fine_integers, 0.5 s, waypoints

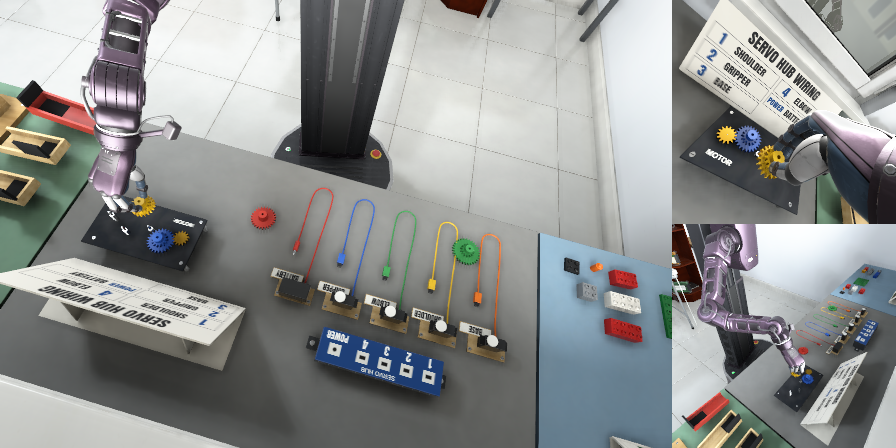R 515 -399 121, -1 0 -100, 93 -37 -1, 12, tips 13 26 104, 20 51 106, 5 51 105, -8 35 51, -18 34 46. Base. Camera 818 -86 705, -42 8 -90, -1 100 9
51499,-39942,12091,-25949,-17567,86,1201,1270,2645,10431,1985,5122,10561,530,5089,10495,-821,3454,5125,-1812,3374,4635,0,0,0

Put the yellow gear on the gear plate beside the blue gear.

53934,-40073,9083,-25797,-17885,3,0,1344,2945,10341,1994,4879,10431,528,4922,10436,-827,3418,5154,-1742,3324,4686,-24,9,0
